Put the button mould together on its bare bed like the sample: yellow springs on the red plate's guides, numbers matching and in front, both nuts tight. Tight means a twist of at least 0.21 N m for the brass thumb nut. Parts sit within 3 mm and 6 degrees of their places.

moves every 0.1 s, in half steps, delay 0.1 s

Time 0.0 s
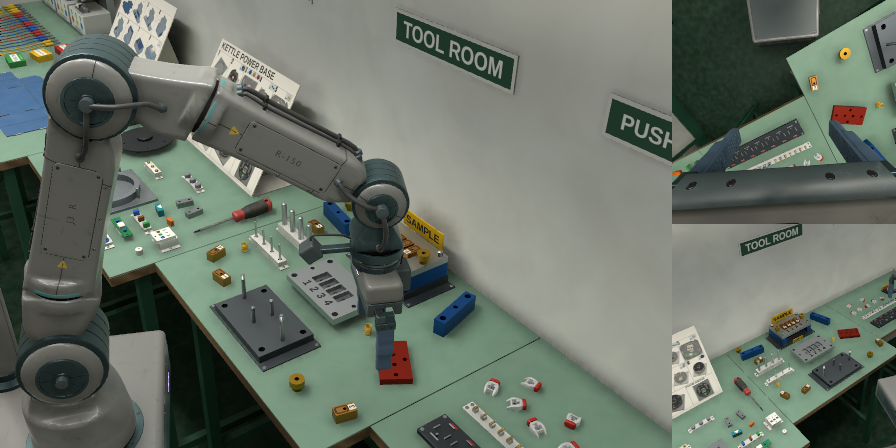C532 R514672453500600499482501598110e434575448

hold
B499500503
B497500511
B494500522
B492500534
R498500501 B489500544
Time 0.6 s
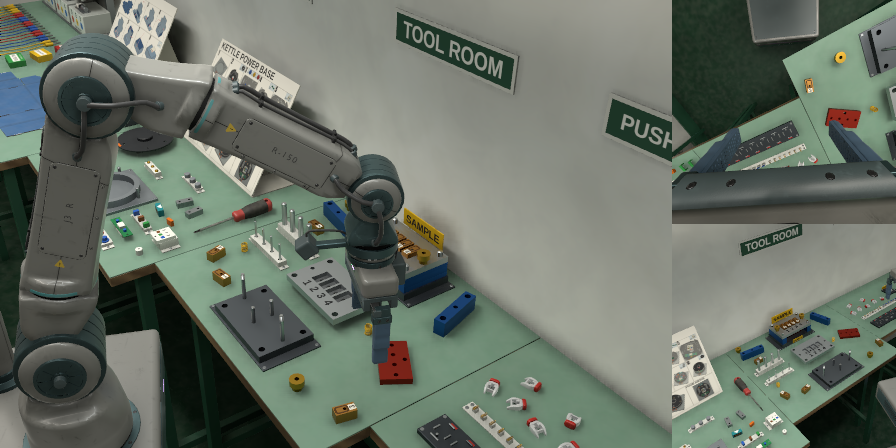C532 R511672459500600499477501597110e432575450

R499500503 B487499553
B484499561
B482499567
B481499572
B481498577
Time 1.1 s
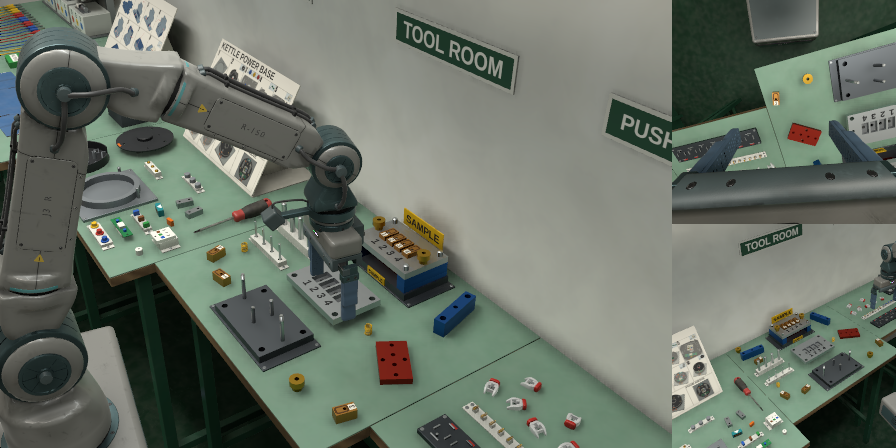C532 R495672483500600499455501589110e420575456

B480498580
B479498580
B479498579
R500500500 B480498577
B481498573
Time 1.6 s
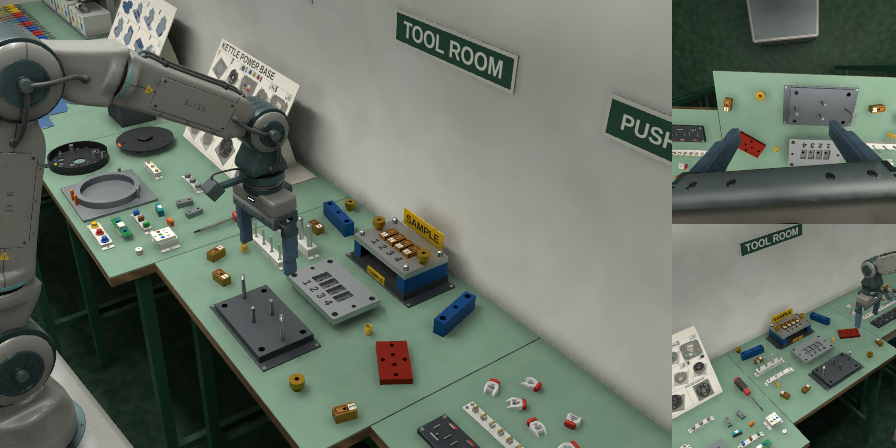C532 R467672508500600499430501572110e404575459

R500500500 B482499567
B484499561
B486499555
B488499547
R502500499 B491499536
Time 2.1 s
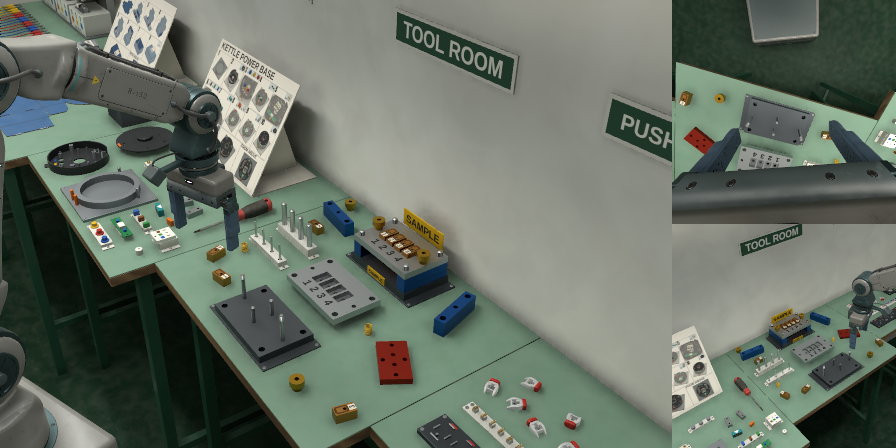C532 R441672520500600499416501554110e391575458

B493499525
B496499515
R502500499 B500499507
B510499509
B523500520
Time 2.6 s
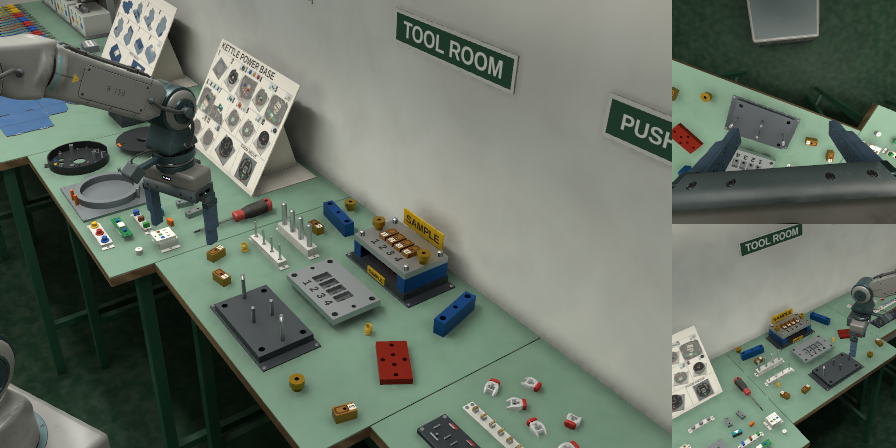C532 R436672522500600499413501550110e389575459

B536501537
R499502506 B547502549
B556503555
B561503558
B562504559
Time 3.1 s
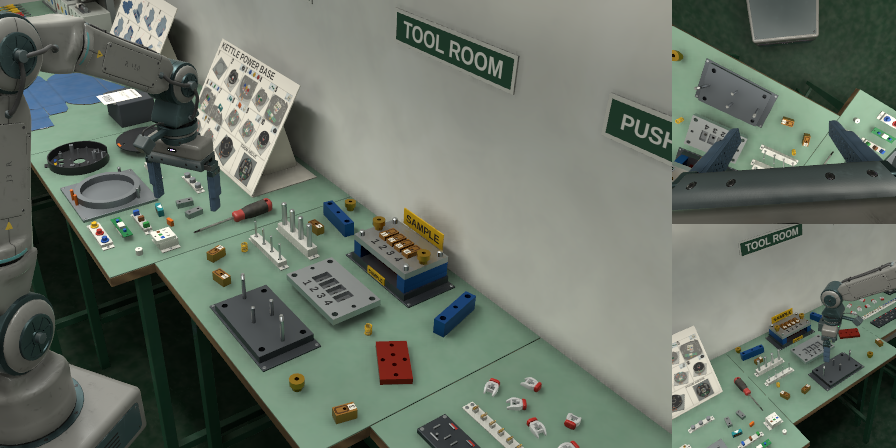C532 R430672556500600499406501535110e394575485

B559504556
B553503551
B544502540
B533502530
B519501518
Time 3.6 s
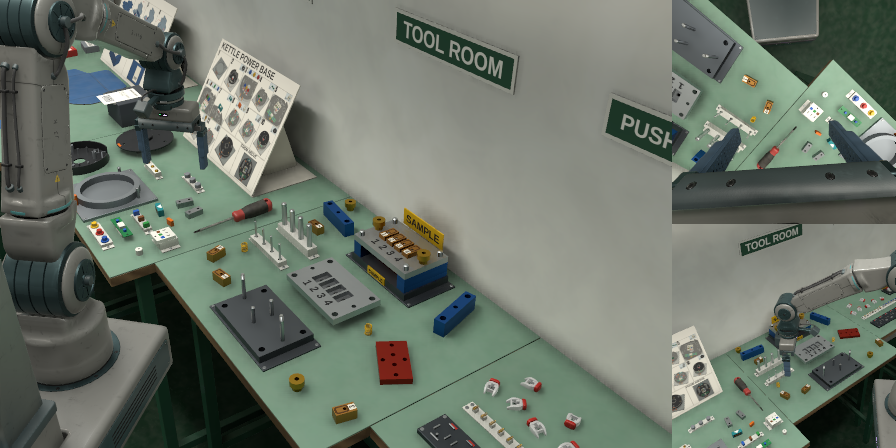C532 R418672589501600499402501519110e395575513

R502498496
hold
hold
hold
hold
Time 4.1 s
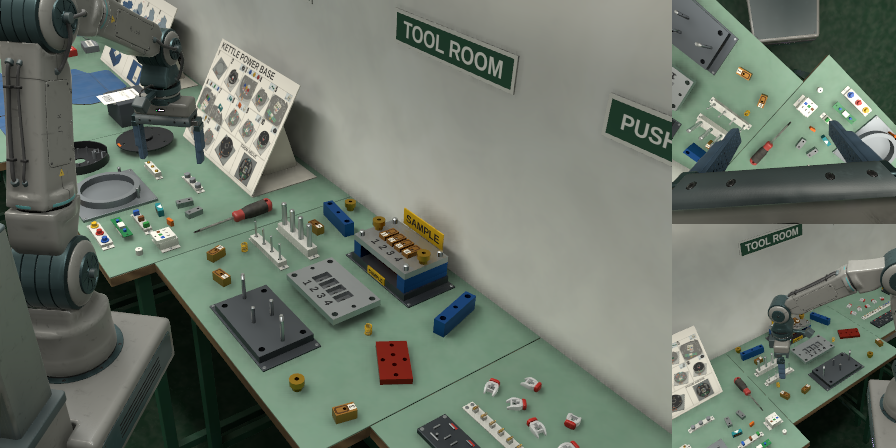C532 R418672590501600499402501518110e395575514

hold
hold
hold
R512500489
R529502478500498500500
R551512461
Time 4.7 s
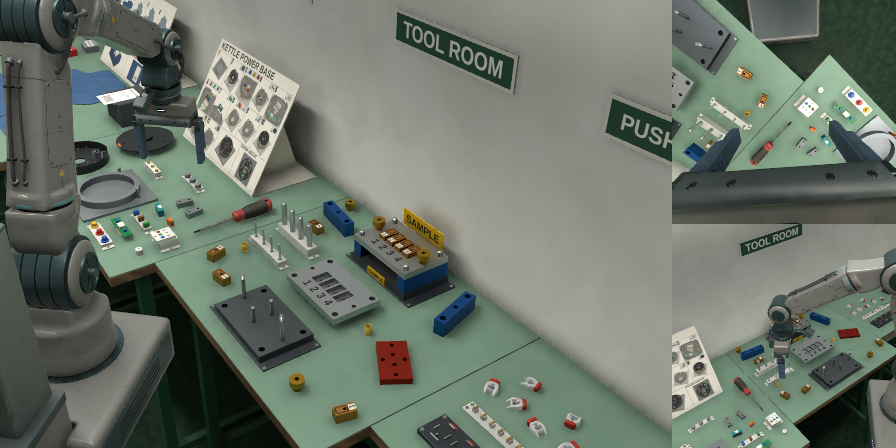C532 R420672589501600499402501518110e395575513

R569522448500496500466
R579530439500494500500
R583534436
R584536435500496500500
R583536436500494500500
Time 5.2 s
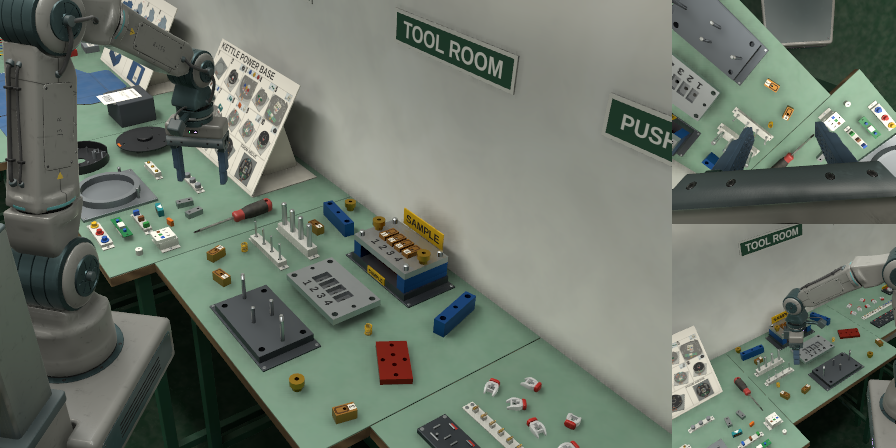C532 R439679574500600500401500514076e400575510

R583536436
R583538436499496498500
R581540435499496498500
R583538436500496500500
R583538436500496500500
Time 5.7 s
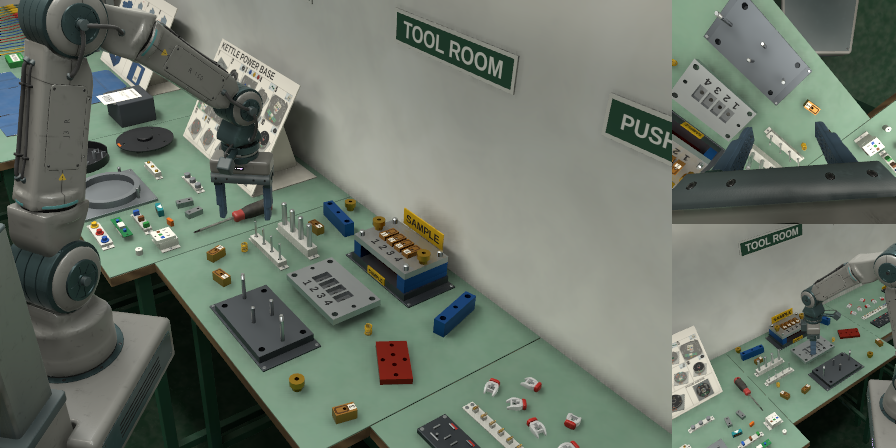C532 R461690556500600499400500509076e409577514

R583540436501494497500
R581540438
R581540438499496498500
R581540438500496500500
R581540438500496500500
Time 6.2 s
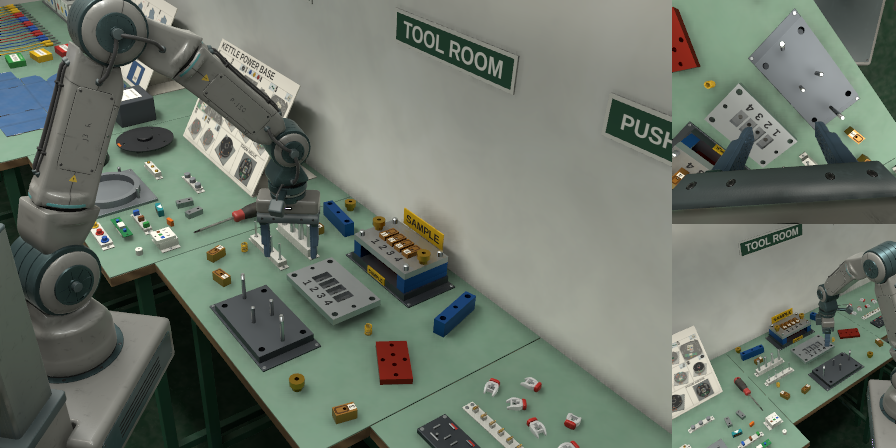C532 R483700539500600499400500505076e424583517

R583542436499494498500
R581542438
R581542438500496500500
R579542439502496499500
R579544439501496497500
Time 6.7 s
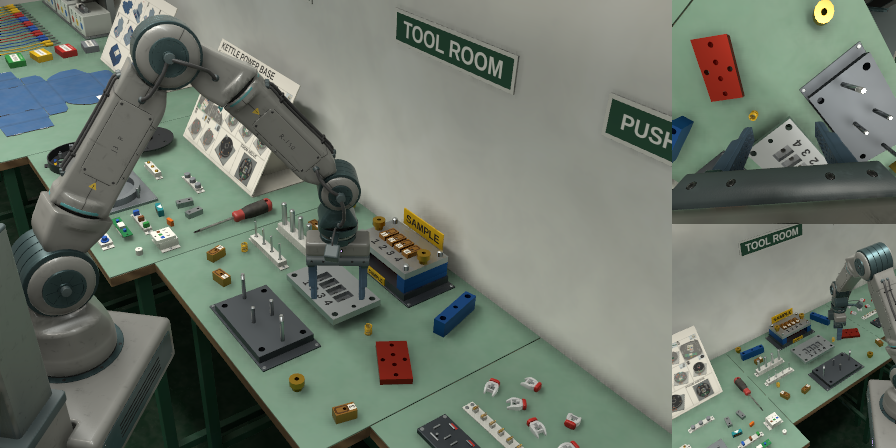C532 R505712522499600500400499501076e444593515

R578546437499496498500
R574546442500496500500
R566542448502496499500
R546532464
R525522480499498498500
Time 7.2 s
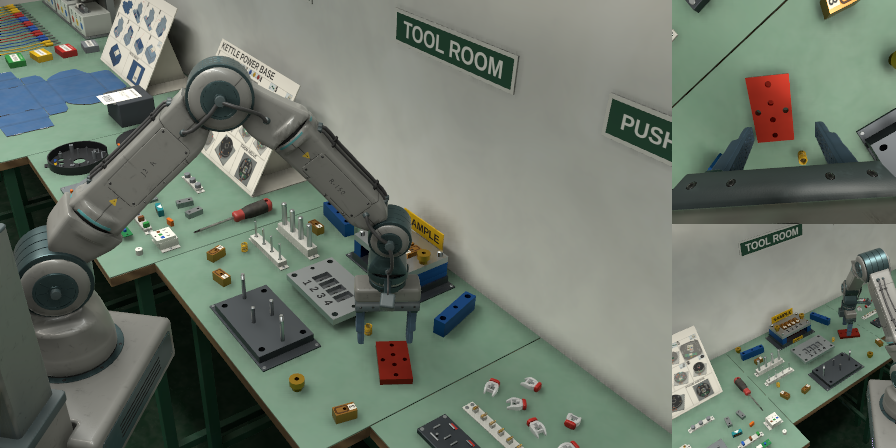C532 R525724507500600500400500497076e461606509

R510512493
hold
hold
hold
R497510499
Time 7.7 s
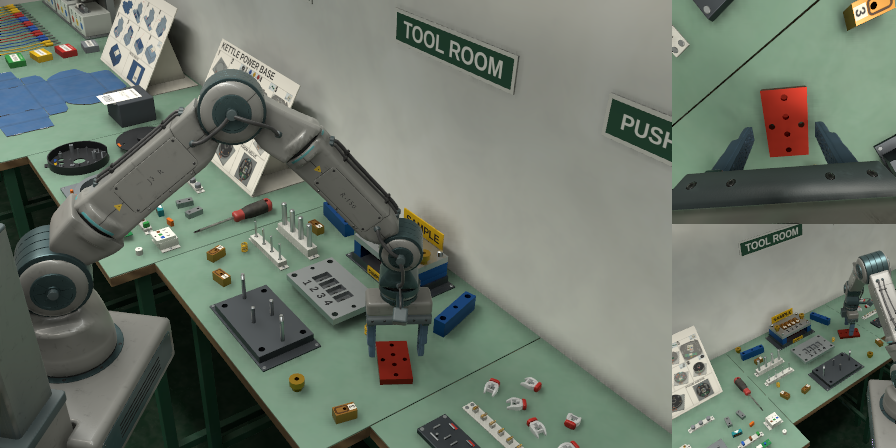C532 R527726506500600499400500496076e462608509

R494520499
R494526499
R497524499
R498516501e506510505
R500510500e505508507
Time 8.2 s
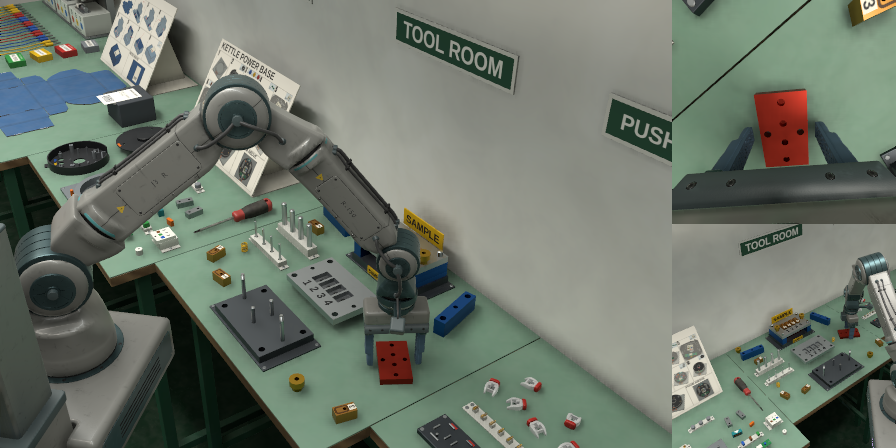C532 R526732505500600500400500496076e464610509

hold
hold
R500500500500500500460
R500500500500500500460
R500500500500500500460
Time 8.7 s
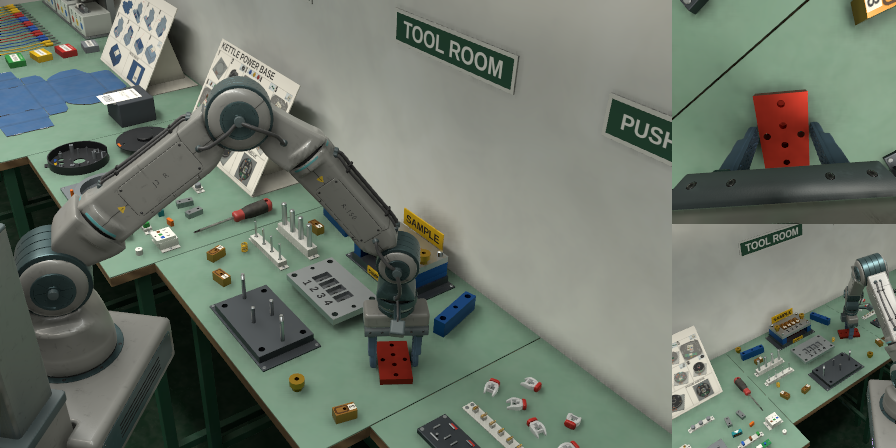C532 R526732505500600499400500496057e464611510

R500500500500500500490
R500500500500500500490
R500500500500500500490
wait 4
R494484502
R486468507500496500500
R461452517500490500500
R435442530500482500500
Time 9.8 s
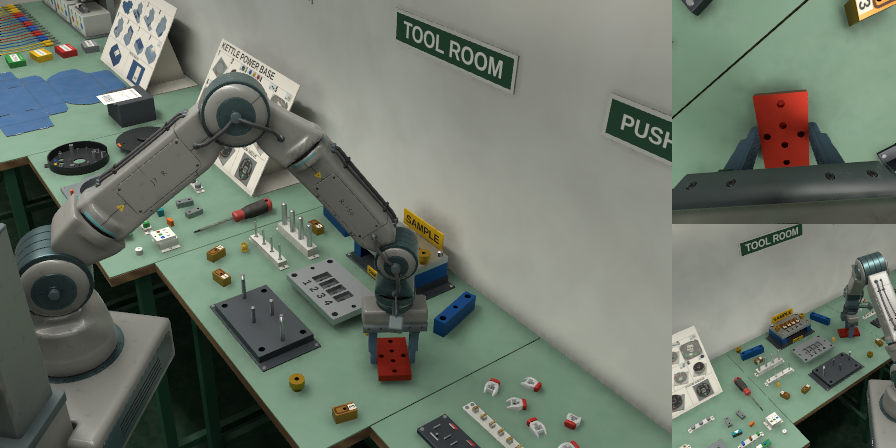C532 R524728506500600499400500494058e460605510

R417440538500478500500
R409446540500478500500
R406454543500476500500
R404460544500474500500
R402464545499474503500
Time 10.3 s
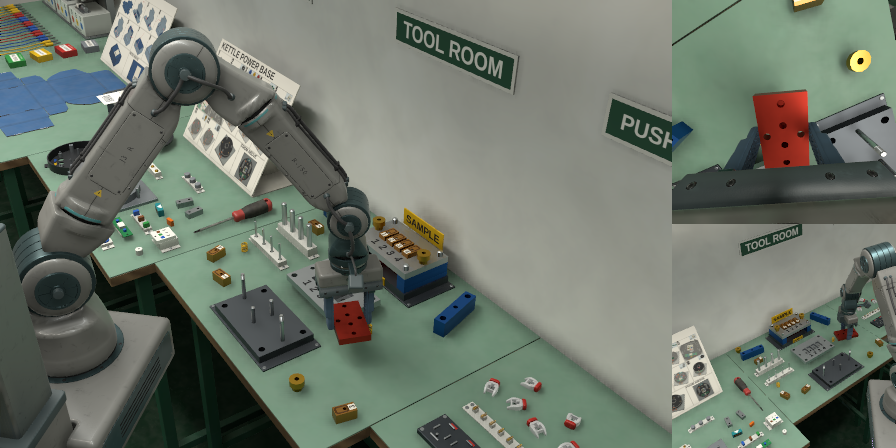C532 R501714517501600500404501474058e439588510

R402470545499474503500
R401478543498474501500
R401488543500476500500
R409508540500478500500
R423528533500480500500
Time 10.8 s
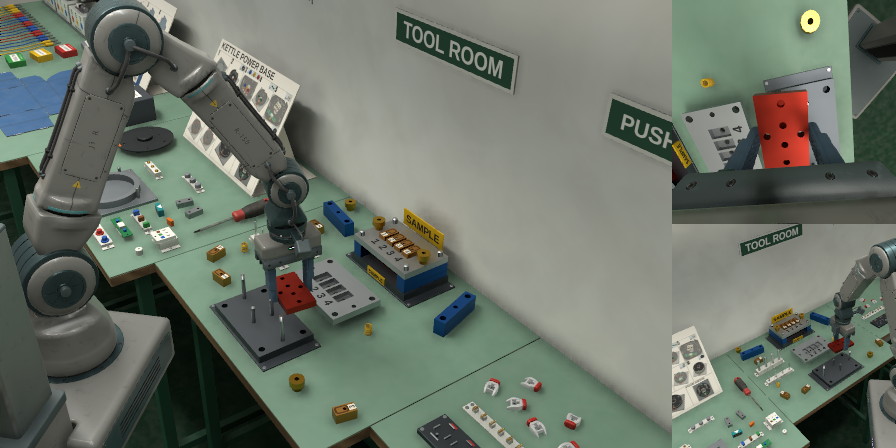C532 R474709528501600500412501452058e422580510

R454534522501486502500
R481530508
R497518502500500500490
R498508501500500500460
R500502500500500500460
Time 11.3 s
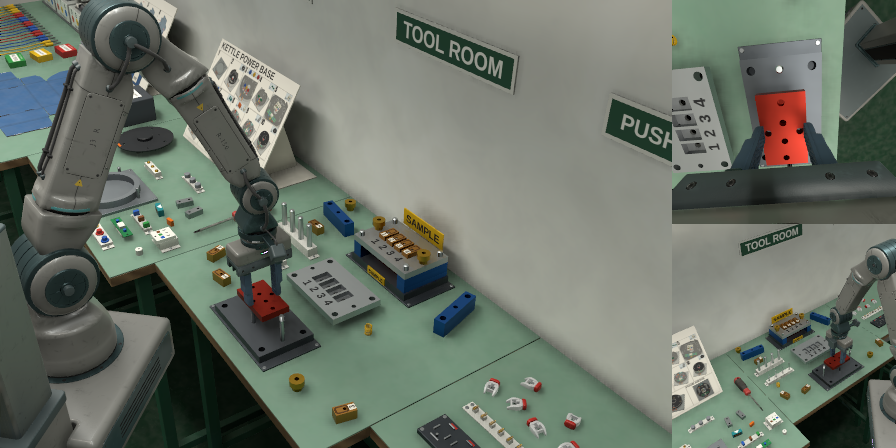C532 R466715532501600500417501445024e424581513

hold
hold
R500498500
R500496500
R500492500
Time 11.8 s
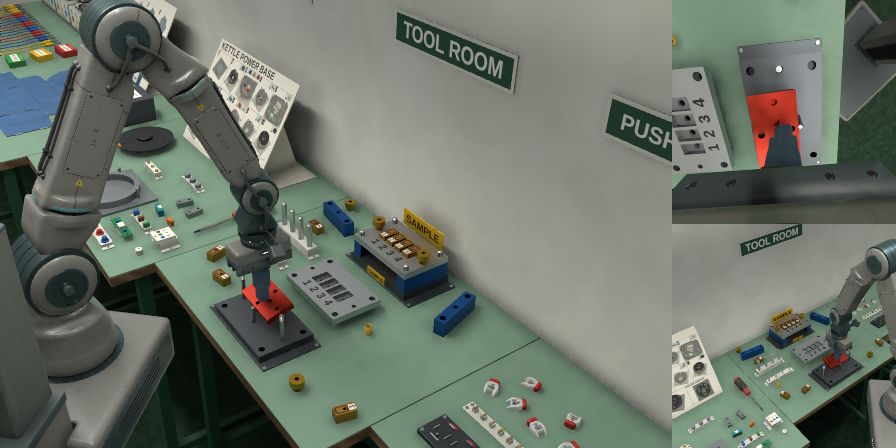C532 R466715532501600500417500445000e424581513

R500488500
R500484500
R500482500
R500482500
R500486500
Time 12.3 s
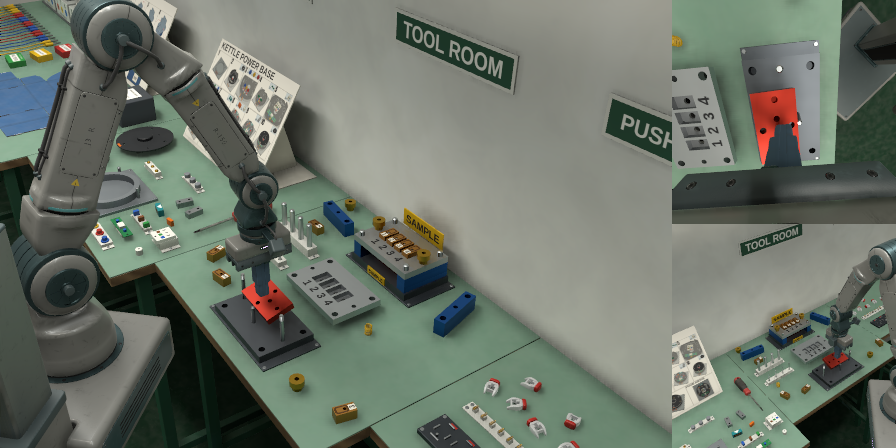C532 R466712532501600500417500445000e421579511

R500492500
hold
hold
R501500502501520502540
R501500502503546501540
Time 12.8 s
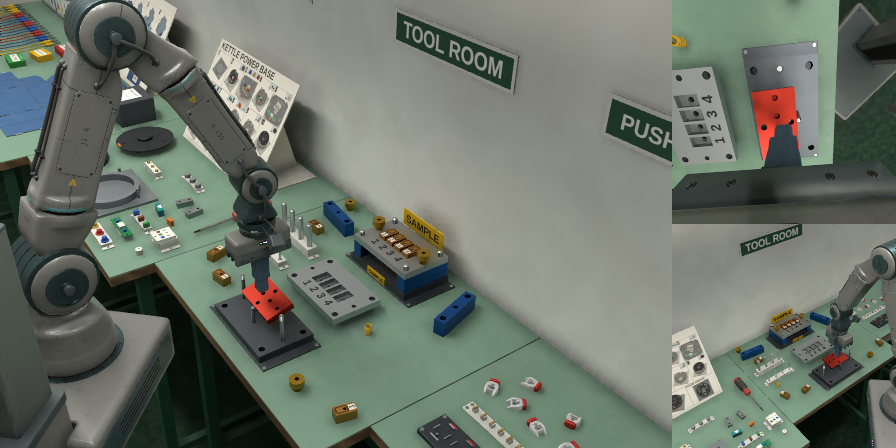C532 R466710532501600500416500446000e420579510

R504500502504572502540
R504502502507592503540
R505502504507604503540
R505502504507606503530
R505500504507606503500
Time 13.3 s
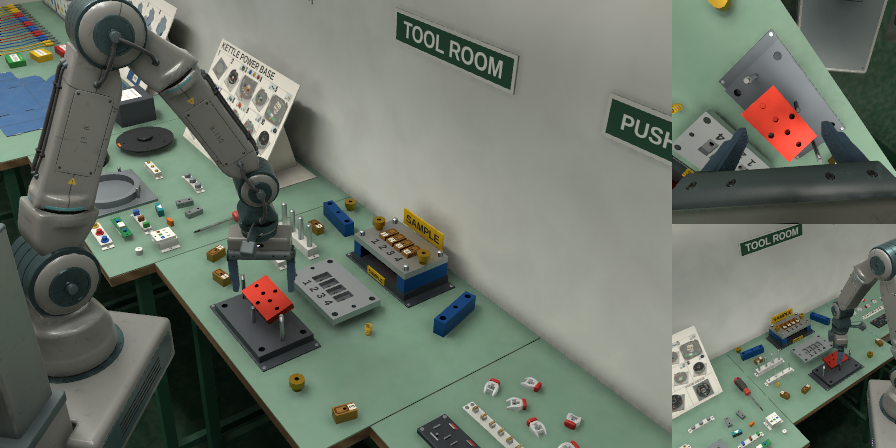C532 R467710533500600504402499522106e419579513

R507500503507600503500
R504500502507580503500
R503502501504558502500
R503500501501530502500
R501500502500510500500
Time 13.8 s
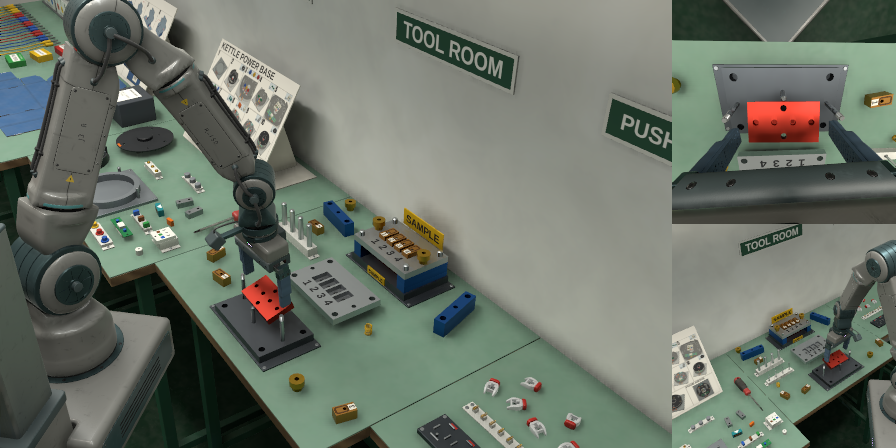C532 R468711533503600508443495582110e418580515

hold
hold
R500512500
R501524502501498502500
R501530502
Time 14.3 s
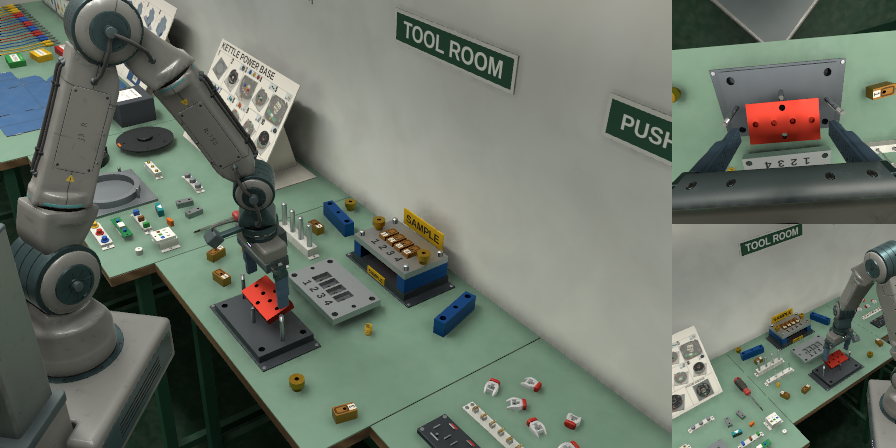C532 R468712534503600508444495583110e420581517

R501528502
R500520500
R500510500
R500504500
hold
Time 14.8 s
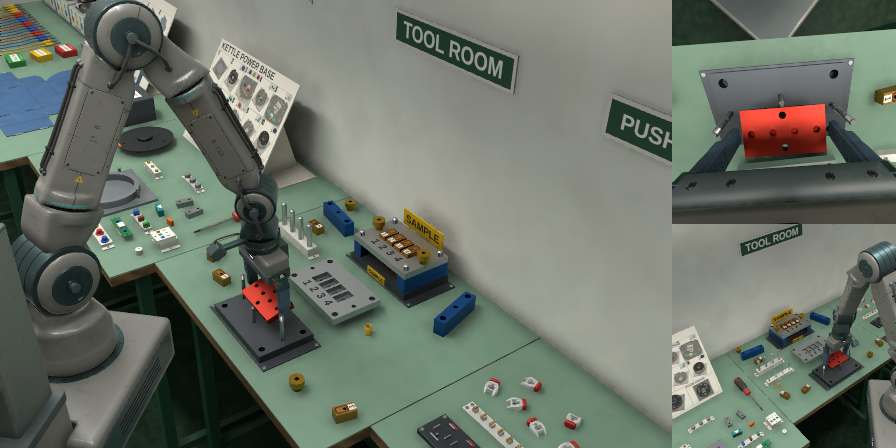C532 R468718534502600508443495582110e424583518

hold
R500500500498500501460
R500500500498500501460
R500500500500500500460
R500500500500500500490
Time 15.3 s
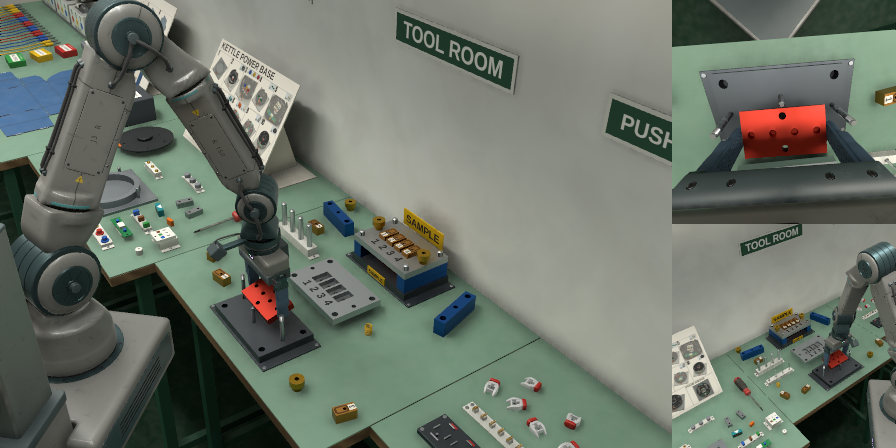C532 R468718534502600508443495582099e424583519

R500500500500500500490
R500500500500500500490
hold
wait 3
R500494500
R500490500
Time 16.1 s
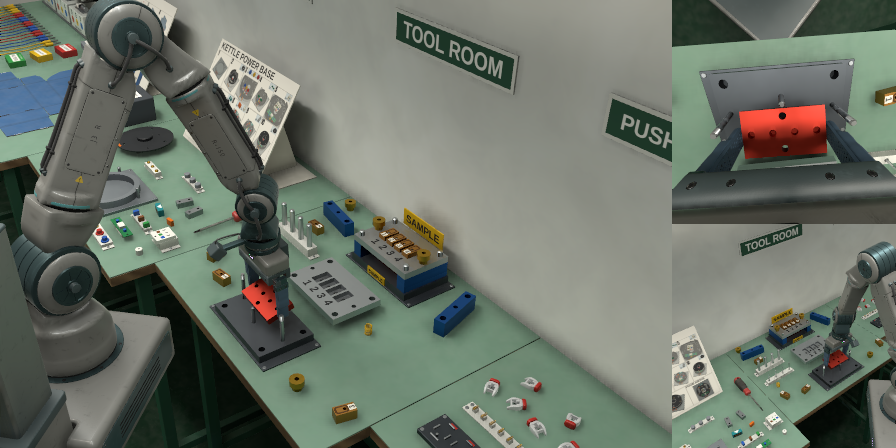C532 R468718534502600508443495582099e423583519

R500484500498500501500
R497482499496500505500
R494484499491500511500
R492492496484500516500
R491500494480500521500
